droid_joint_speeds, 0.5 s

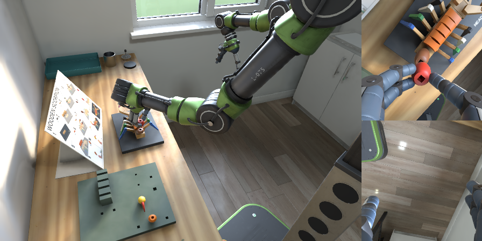R joints 4 50 25 -3 -116 -4, 647 -266 207, 0 0 -100, 100 0 0, 126, tips 0 -75 146, 12 74 147, -12 74 147. L joints 22 19 69 47 -87 79, 598 329 156, 15 -6 -99, 27 -96 10, 18, tips 0 18 144, 12 -17 146, -12 -17 146. Torso joints 822. Base. Camera -108 712 851, 57 -49 -66, -63 -77 3

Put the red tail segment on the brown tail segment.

[0.00, 0.00, -0.01, 0.00, 0.00, 0.00, 0.00, 0.000, 0.000, 0.000, 0.000, 0.000, 0.000, 0.000, 0.000, 0.000, 0.00, 0.00, -0.02, 0.00, 0.03, 0.00, 0.98, 0.000, 0.000, 0.000, 0.000, 0.000, 0.000, 0.000, 0.000, 0.000, 0.000, 0.000, 0.000, 0.000]
